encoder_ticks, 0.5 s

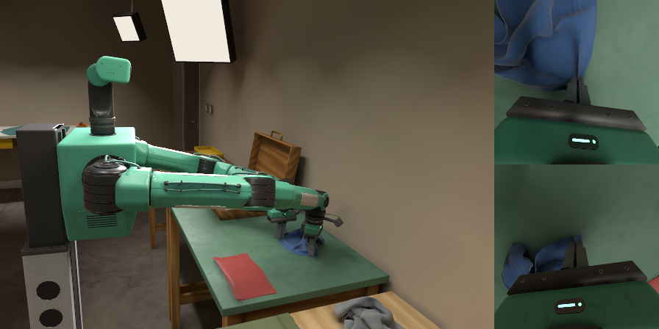R joints 87 7 -111 46 -77 72 -103, 767 -84 14, 0 0 -100, -64 -77 0, 3. L joints 73 16 -81 66 74 -87 -38, 703 71 14, 0 0 -100, -100 -4 0, 3. Torso joints 648. Base. Camera 150 -1209 648, 29 93 -24, 96 -29 3
3039,2130,783,2568,1173,2873,875,3,2882,2225,1124,2797,2885,1054,1613,3,648,0,0,2048

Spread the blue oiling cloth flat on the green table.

3051,2143,782,2597,1173,2874,911,5,2888,2231,1129,2807,2888,1045,1616,5,648,0,0,2048
